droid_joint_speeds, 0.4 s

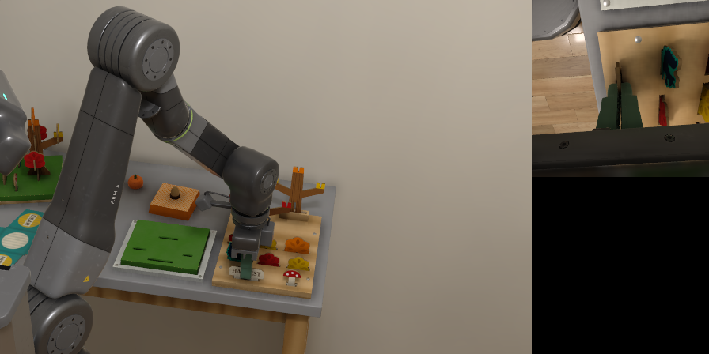R joints 32 36 100 0 44 -121, 387 -278 21, 0 0 -100, 100 -1 0, 2. Torso joints 394. Base. Camera -857 -395 1102, 82 6 -57, 12 -99 6

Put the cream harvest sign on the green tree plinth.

[-0.07, -0.24, -0.03, 0.00, 0.27, 0.07, 1.00, 0.000, 0.000, 0.000, 0.000]
